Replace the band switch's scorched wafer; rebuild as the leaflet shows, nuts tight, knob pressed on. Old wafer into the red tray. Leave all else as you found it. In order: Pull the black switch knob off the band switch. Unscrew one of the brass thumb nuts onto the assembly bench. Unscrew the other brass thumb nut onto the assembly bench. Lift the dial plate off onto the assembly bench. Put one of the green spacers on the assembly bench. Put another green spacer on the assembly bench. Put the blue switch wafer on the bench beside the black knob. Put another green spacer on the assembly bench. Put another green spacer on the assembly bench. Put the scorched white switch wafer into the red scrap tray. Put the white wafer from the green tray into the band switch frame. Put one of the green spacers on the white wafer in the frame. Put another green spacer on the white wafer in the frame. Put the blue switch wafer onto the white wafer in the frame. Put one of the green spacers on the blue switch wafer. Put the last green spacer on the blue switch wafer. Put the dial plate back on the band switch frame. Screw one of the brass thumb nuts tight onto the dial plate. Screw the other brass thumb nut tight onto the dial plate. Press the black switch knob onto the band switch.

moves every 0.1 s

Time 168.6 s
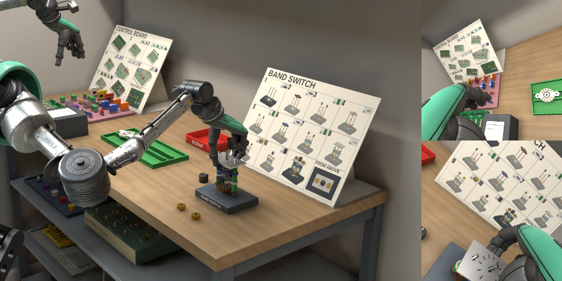C519 R511636607500600500579500561049t515516624i523580625m507580625r491540560l479539555e436619536 L395594702500600501461501408096t515512623i521394624m504394625r487393622l472396602e302567693

Rr500500497l500501498
hold
R500497500
R500492500t500514498r499501499l500501498
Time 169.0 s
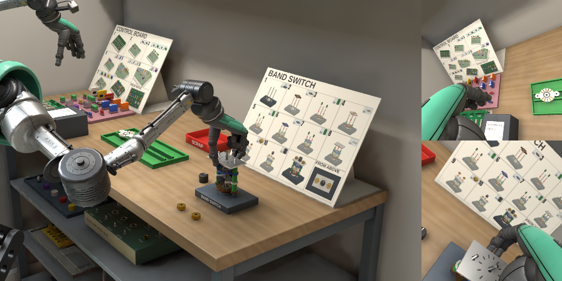C519 R511636607500600500579500561049t515516624i523580625m507580625r491540558l479540553e436619536 L395594702500600501461501408096t515512623i521394624m504394625r487393622l472396602e302567693

R500486500
R499482500
R498479499i500492499r500501499l500501499
R497477497
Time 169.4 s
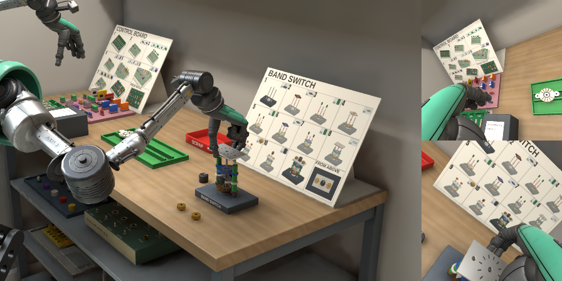C519 R511629606500600500579500561049t515516624i524580625m507580625r490541557l478541551e438618538 L395594702500600501461501408096t515512623i521394624m504394625r487393622l472396602e302567693

R489482490
R476492481t501514498r500502499
R465502471e471518481
R458507465
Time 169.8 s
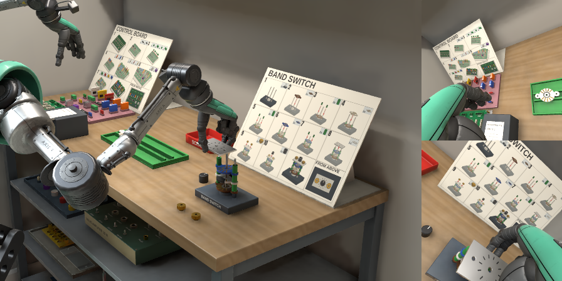C519 R502625599501600500579499561049t514516624i524580625m507580625r490543556l478542551e432622534 L395594702500600501461501408096t515512623i521394624m504394625r487393622l472396602e302567693

R459520466
R466535473
R479548483
R491555492
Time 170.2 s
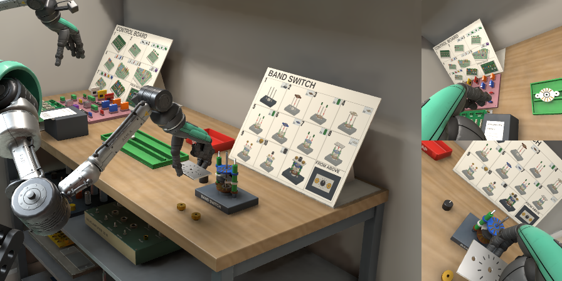C519 R489635589501600500579499561049t514516624i524580625m507580625r490543556l478542551e413633528 L394594702500600501461501408096t515512623i521394624m504394625r487393622l472396602e302567693

R498552498e473512497
R499544500
R500533500500501500500
R500522500
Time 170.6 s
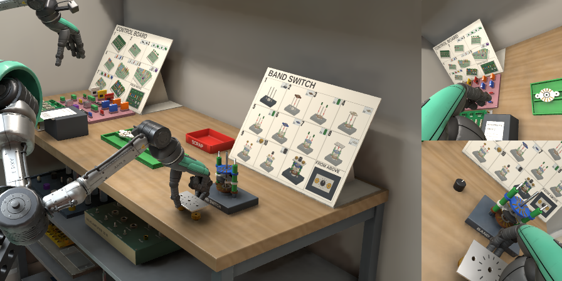C519 R488657588500600500580500561049t514516624i524580625m507580625r490543556l478542551e404637527 L395594702500600501461501408096t515512623i521394624m504394625r487393622l472396602e302567693

R500512500
hold
R499501500t502514498m499493498
hold
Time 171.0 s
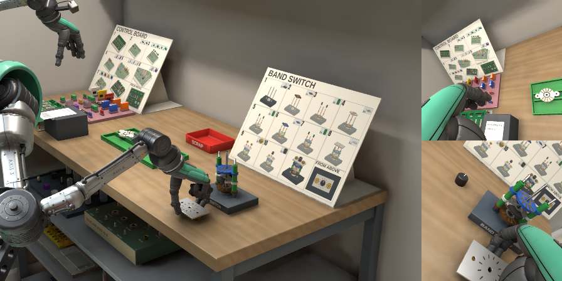C519 R488661588500600500580500560049t514516624i524580625m507580625r490543556l478542551e403638527 L395594702500600501461501408096t515512623i521394624m504394625r487393622l472396602e302567693

hold
hold
R500500500
R500501500
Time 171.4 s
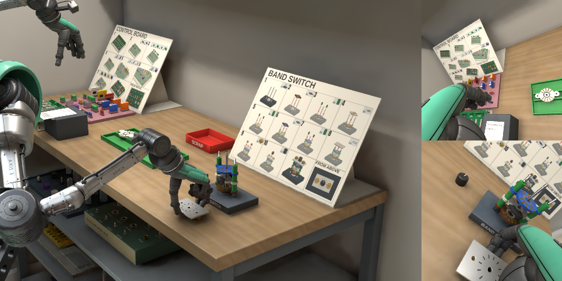C519 R488661588500600500580500560049t515515624i524580625m506580625r490543556l478542551e403638527 L395594702500600501461501408096t515512623i521394624m504394625r487393622l472396602e302567693

hold
R500501500
R500502500
hold
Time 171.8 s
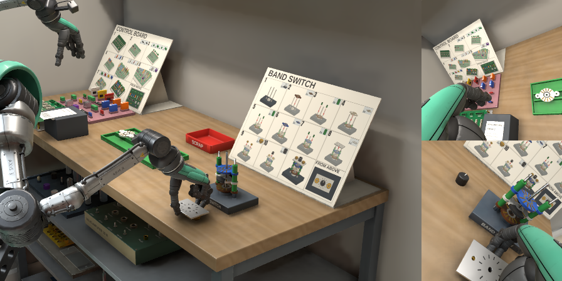C519 R488661588500600500580500560049t515515624i524580625m506580625r490543556l478542551e403638527 L394594702500600501461501408096t515512623i521394624m504394625r487393622l472396602e302567693

R500499500
hold
hold
hold
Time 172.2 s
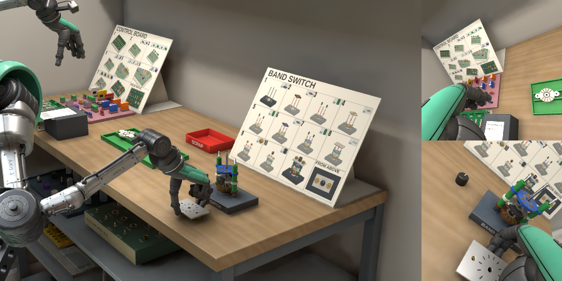C519 R488661588500600500580500560049t515515624i524580625m506580625r490543556l478542551e403638527 L395594702500600501461501408096t515512623i521394624m504394625r487393622l472396602e302567693

hold
hold
hold
R500500499t500508499i500496500m500497500
